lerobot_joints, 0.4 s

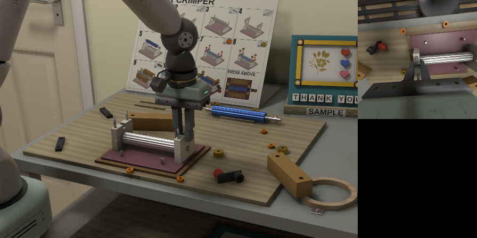R joints 26 23 -11 119 7 39 -42, 395 -251 79, 0 0 -100, 0 100 0, 15. Torso joints 470. Camera -659 -831 611, 81 45 -38, 47 -88 -5
{"j1.pos": 25.7, "j2.pos": 22.5, "j3.pos": -11.4, "j4.pos": 118.7, "j5.pos": 7.3, "j6.pos": 39.3, "j7.pos": -42.0, "grip.pos": 14, "t1.pos": 469.9}

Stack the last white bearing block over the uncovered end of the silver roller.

{"j1.pos": 25.7, "j2.pos": 22.5, "j3.pos": -11.4, "j4.pos": 118.8, "j5.pos": 7.3, "j6.pos": 39.4, "j7.pos": -42.0, "grip.pos": 24, "t1.pos": 469.9}
